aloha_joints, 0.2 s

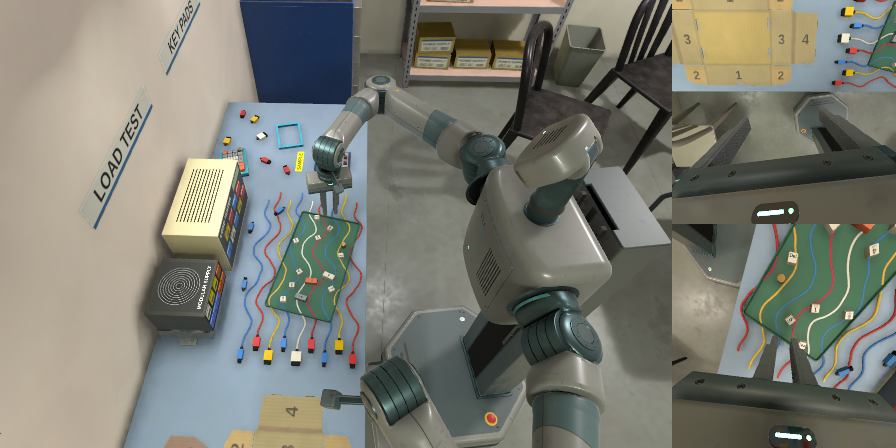R joints 70 65 -68 128 -95 98 146, 464 -340 59, 0 -1 -100, 100 9 0, 22. L joints 115 65 -85 125 -65 106 -115, 430 336 273, 0 0 -100, 0 -100 0, 128. Torso joints 698. Base. Camera 512 476 1119, -5 -58 -81, -100 10 -1
[2.004, 1.127, -1.478, 2.184, -1.130, 1.848, -2.012, 1.00, 1.216, 1.133, -1.182, 2.235, -1.656, 1.717, 2.543, 0.17, 0.698, 0.000, 0.000, 0.000]

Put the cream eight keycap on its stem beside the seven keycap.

[2.003, 1.128, -1.478, 2.185, -1.129, 1.847, -2.012, 1.00, 1.247, 0.965, -1.212, 2.249, -1.662, 1.751, 2.649, 0.17, 0.698, 0.000, 0.000, 0.000]
